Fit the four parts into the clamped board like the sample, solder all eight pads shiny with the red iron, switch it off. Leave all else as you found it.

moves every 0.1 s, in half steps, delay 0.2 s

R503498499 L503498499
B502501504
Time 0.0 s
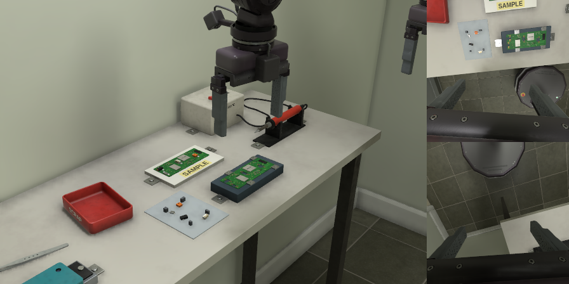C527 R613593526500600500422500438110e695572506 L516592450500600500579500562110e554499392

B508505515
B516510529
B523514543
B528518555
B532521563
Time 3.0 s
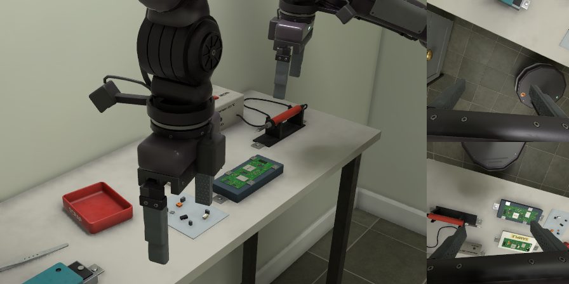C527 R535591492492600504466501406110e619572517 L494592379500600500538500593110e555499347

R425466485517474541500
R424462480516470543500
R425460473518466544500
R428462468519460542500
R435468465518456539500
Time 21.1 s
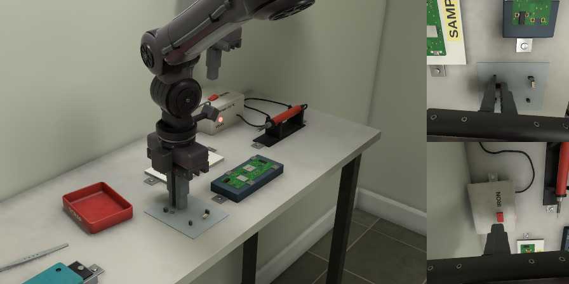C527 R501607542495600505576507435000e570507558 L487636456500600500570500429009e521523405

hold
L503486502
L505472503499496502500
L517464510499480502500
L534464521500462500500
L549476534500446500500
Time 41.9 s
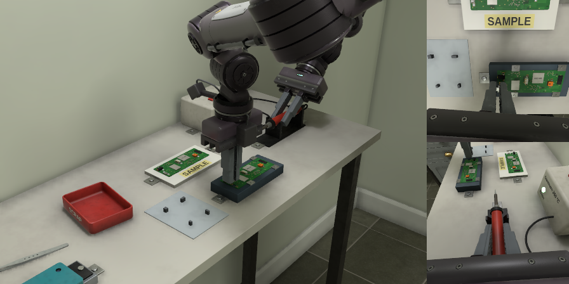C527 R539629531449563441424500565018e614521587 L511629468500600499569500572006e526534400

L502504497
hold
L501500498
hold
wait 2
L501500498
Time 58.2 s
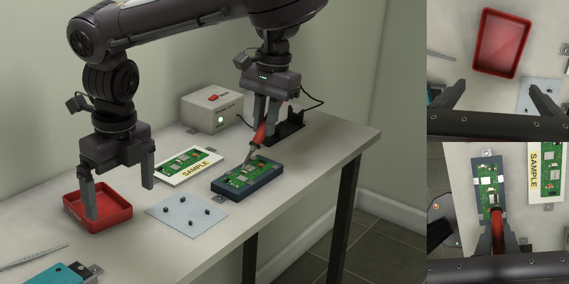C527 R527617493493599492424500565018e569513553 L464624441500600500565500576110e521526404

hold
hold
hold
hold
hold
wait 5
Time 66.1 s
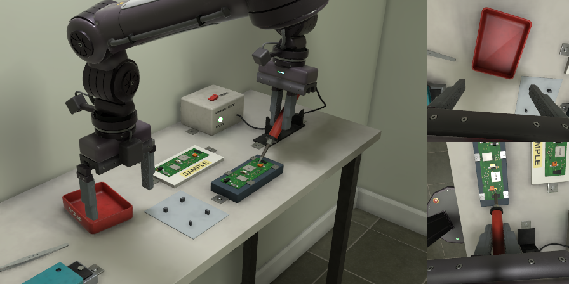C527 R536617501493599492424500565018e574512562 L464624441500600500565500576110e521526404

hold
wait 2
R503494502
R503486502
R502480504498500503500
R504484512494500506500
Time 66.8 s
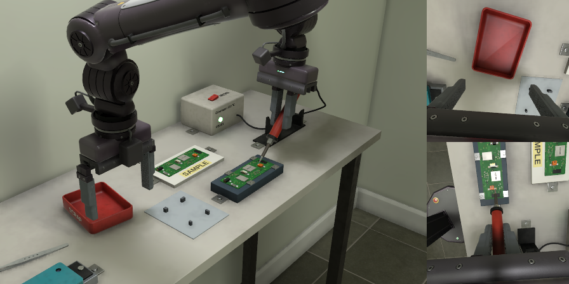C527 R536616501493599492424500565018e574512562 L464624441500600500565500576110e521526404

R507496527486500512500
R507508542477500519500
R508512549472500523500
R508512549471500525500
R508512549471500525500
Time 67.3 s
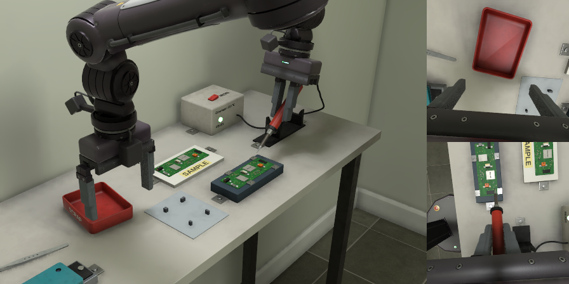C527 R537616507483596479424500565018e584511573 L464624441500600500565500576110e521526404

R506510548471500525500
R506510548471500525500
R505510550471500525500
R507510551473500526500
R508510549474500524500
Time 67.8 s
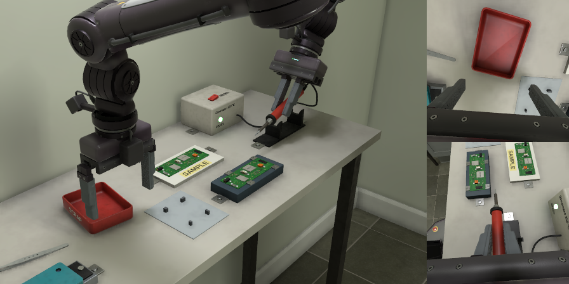C527 R538619521462581455424500565018e610514587 L464624441500600500565500576110e521526404

R508516537480500518500
R504522524487500511500
R501528510494500506500
R500530500
R502522497
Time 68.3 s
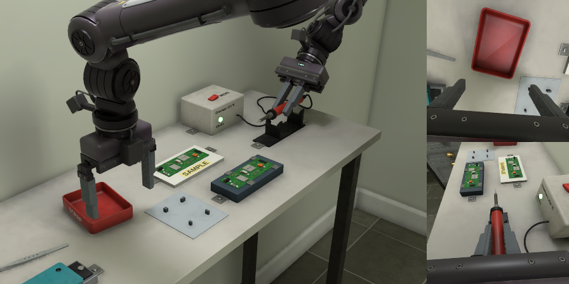C527 R539624532450563441424500565018e620519589 L464624441500600500565500576110e521526404

R501514498
R501508498
R503504499
Re489500498
hold
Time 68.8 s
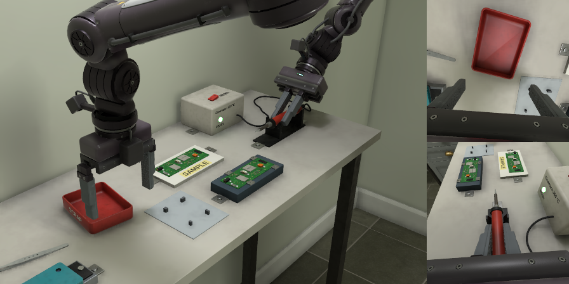C527 R539629531450563441424500565018e618523587 L464624441500600500565500576110e521526404

hold
hold
hold
hold
R501500498
hold
hold
R501500498500500500514
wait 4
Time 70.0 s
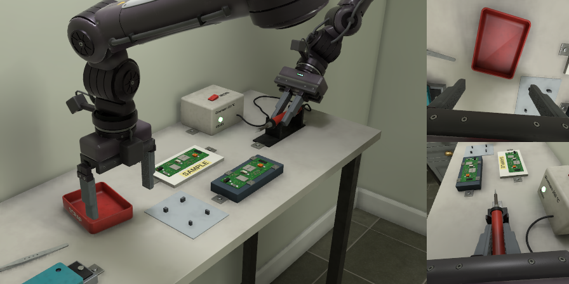C527 R539629531450563441424500565018e618523587 L464624441500600500565500576110e521526404

hold
R501492498
R501480498
R502466501
R500454500
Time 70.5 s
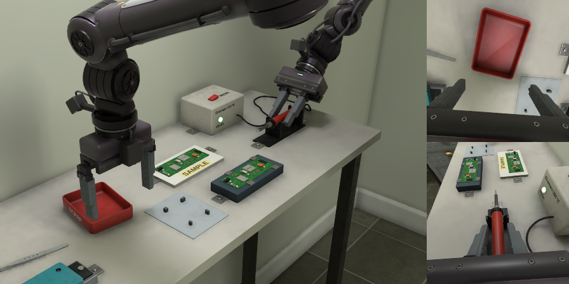C527 R539629531450563441424500565032e618522587 L464624441500600500565500576110e521526404

R490456501505500496468
R474472508516500489500
R459482513525502482500 L503498499
R453484516527502479500
R450484517530500478500
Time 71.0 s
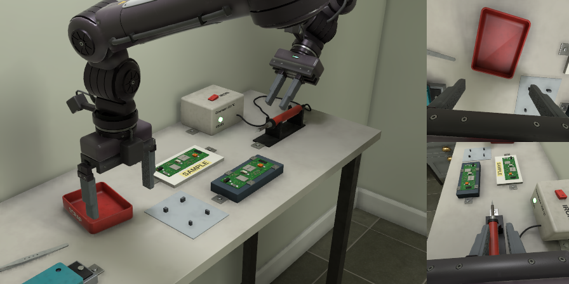C527 R535619533453570446424499565020e619516589 L464624441500600500565500576110e521526404

R451486519532500477500
R451484519532502477500
R451482519532502477500
R451482519531502476500e404470447
R451482519531502476500
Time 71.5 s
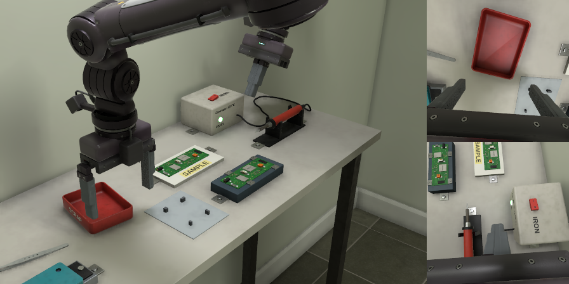C527 R521615538470591470424496565000e601509585 L464624441500600500565500576110e521526404

R451488519532502477500
R454500521532500477500
R464508518526500481500
R476514509516502489500
R491520504509500496500
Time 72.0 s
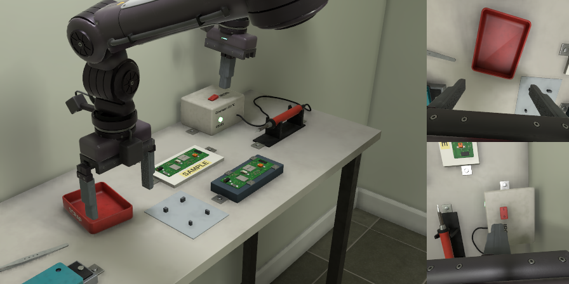C527 R507613544491600499424494564000e576503567 L464624441500600500565500576110e522526404

R501520503
R504518505500500500500
R503518502
R503518499
R500516496
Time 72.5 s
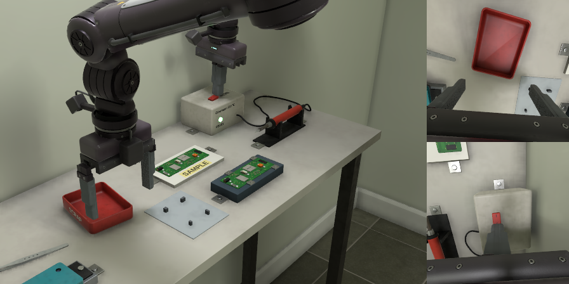C527 R504618545495600505424493565000e570507557 L464624441500600500565500576110e522526403

R502518497
hold
hold
R502506497
R502494497500500500540
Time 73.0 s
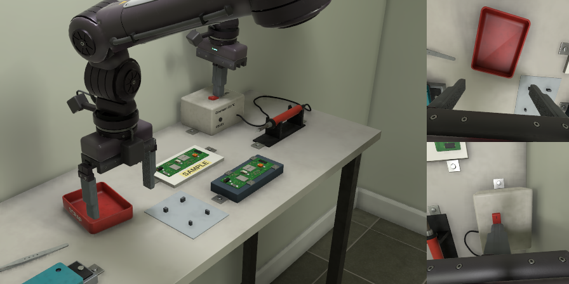C527 R505619545494600505424493565000e569508556 L464624441500600500565500576110e521526404

R503472495500500500540
R508452491499500502540
R532448477500500500540
R552452464500500500540
R561452453500500500540
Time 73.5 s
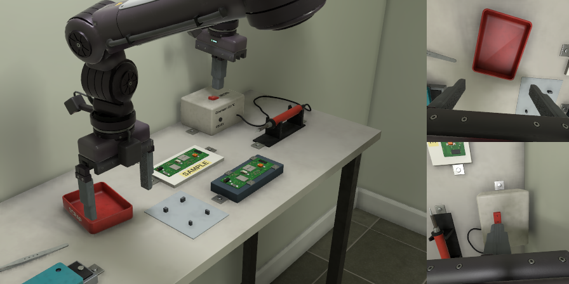C527 R505612543495600505424493565006e570504559 L463625441500600500565500576110e521526404

R563454449500500500540
R554462458500500500540
R539474470500500500540
R521486485498500499539
hold
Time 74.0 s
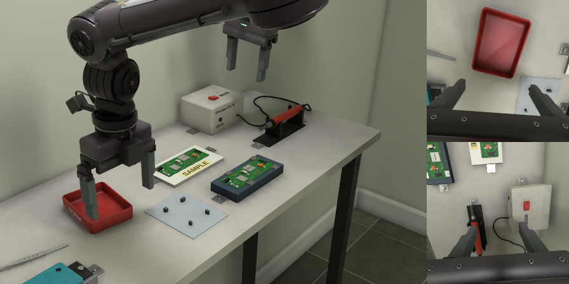C527 R520600531494600505424492564078e576496567 L464624441500600500565500576110e522526404

hold
R503500499
hold
hold
hold
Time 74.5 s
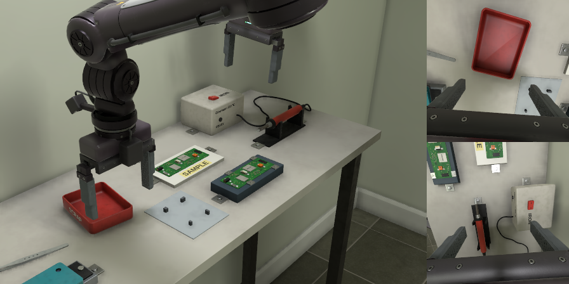C527 R521600530495600504424493565110e577495568 L464624441500600500565500576110e521526404

hold
hold
hold
hold
hold
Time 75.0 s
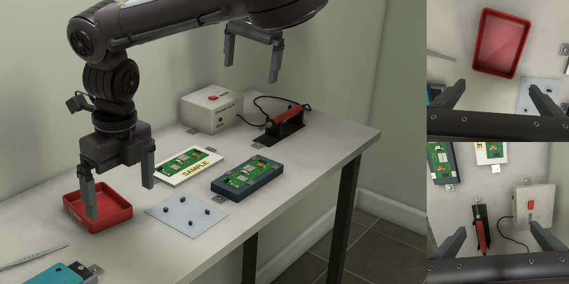C527 R521600530495600504424493565110e577495568 L464624441500600500565500576110e521526404

done
